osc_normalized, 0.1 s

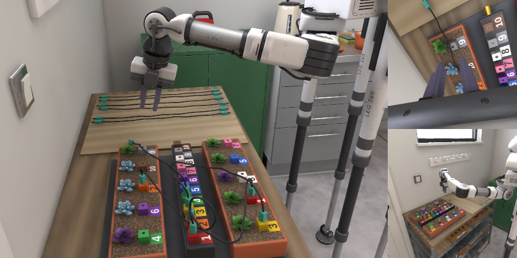R 811 37 208, 16 -14 -98, -88 42 -20, 24. Base. Camera 1015 884 609, -32 -81 -48, -93 37 -1

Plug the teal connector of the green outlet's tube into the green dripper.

[0.028, -0.113, -0.044, -0.070, 0.041, 0.077, 0.57, 0.000, 0.000, 0.000]
